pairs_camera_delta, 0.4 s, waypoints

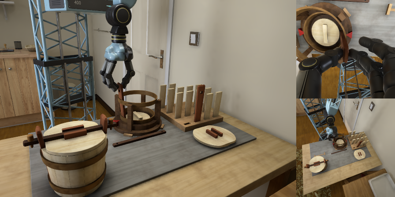R -123 -63 901, -2 95 32, -87 14 -48, 7, tips 0 -16 176, 30 37 178, 0 14 178, -30 36 178. Base. Camera 471, 3 -94 -34

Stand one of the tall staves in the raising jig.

position x=+0 y=+0 z=+0 grip=+12 thumb thumb_x=+0 thumb_y=-7 thumb_z=-3 index index_x=+0 index_y=+0 index_z=+1 middle middle_x=+0 middle_y=+5 middle_z=-1 ring ring_x=+0 ring_y=+1 ring_z=+0 | base forward=+0 left=+0 turn_left=+0.0
